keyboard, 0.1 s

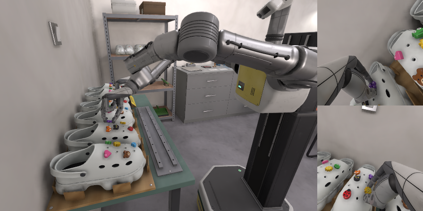R -233 317 894, -19 87 -45, -93 -31 -19, 8, tips 16 34 134, 17 68 135, 7 49 68, -11 46 60. L -205 301 574, -14 86 -49, 90 32 29, 7, tips 16 -34 134, 17 -65 135, 7 -49 68, -11 -46 60. Camera 430, 0 39 92, 100 1 0

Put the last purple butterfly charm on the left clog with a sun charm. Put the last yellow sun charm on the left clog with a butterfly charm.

R> x8 thumb -1 -4 1 index -1 4 1 L> x7 thumb -1 7 1 index -1 -5 1
